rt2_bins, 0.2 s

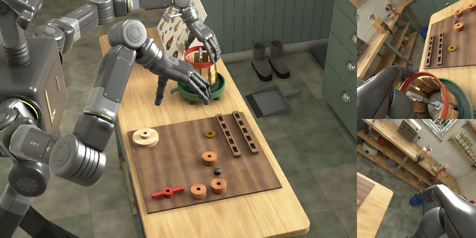R 457 -204 514, 7 -6 -100, 99 9 7, 96, tips 15 -12 123, 21 106 124, 4 106 125, -13 107 122, -28 104 102. L 496 531 183, 0 -1 -100, -77 64 -1, 96, tips 15 22 118, 21 -113 120, 4 -113 122, -12 -110 120, -28 -104 103. Base. Camera 524 -1361 1357, -5 79 -62, 100 4 -4

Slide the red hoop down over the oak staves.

0 128 128 128 128 128 128 0 128 128 128 128 128 128 128 128 128 128 128 128 128 128 128 128 128 124 129 130 128 0 128 128 128 128 128 128 128 128 128 128 128 128 128 128 128 128 128 128
